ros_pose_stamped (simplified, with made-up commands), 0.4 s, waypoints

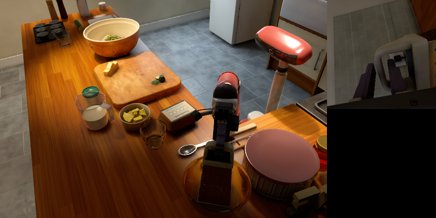R 506 497 1149, 62 79 0, 0 0 -100, 22. Camera 799 868 1675, -28 -71 -65, -91 41 -7
pose: {position: {x: 0.5061, y: 0.4972, z: 1.1487}, orientation: {x: -0.668, y: 0.232, z: -0.231, w: 0.669}}
gripper: {position: 0.0224}

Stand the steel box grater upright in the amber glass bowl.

pose: {position: {x: 0.5031, y: 0.4921, z: 1.1479}, orientation: {x: -0.668, y: 0.232, z: -0.230, w: 0.669}}
gripper: {position: 0.0356}
